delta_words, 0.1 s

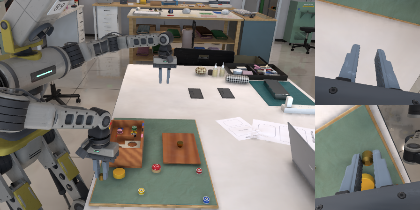R -169 620 805, 0 100 0, -97 0 26, 18. L 47 489 1387, 0 100 0, -100 0 -1, 25. Base. Camera 693, 1 41 91, 100 -3 0

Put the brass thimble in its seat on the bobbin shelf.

R right 21 up 20 away 40 tipaway 0 close 6 L right 0
